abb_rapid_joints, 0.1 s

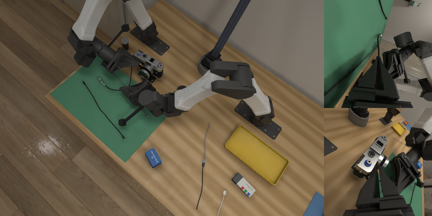R joints -14 20 121 82 41 -6, 235 -213 91, -25 84 -47, 59 52 62, 6. L joints 50 39 112 -36 43 -102, 350 -194 43, -16 -95 -28, 6 -29 95, 3. Camera 612 180 911, -33 -21 -92, -65 76 5
T_ROB_R: MoveAbsJ [-13.9,19.9,121.4,82.2,40.6,-5.7], vmax, fine, tool0;
T_ROB_R: g_MoveTo 5.9;
T_ROB_L: MoveAbsJ [50.0,38.7,111.6,-36.0,42.8,-102.2], vmax, fine, tool0;
T_ROB_L: g_MoveTo 3.2;

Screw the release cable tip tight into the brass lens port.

T_ROB_R: MoveAbsJ [-14.0,19.9,121.7,81.8,39.7,-5.6], vmax, fine, tool0;
T_ROB_R: g_MoveTo 20.9;
T_ROB_L: g_MoveTo 0.0;
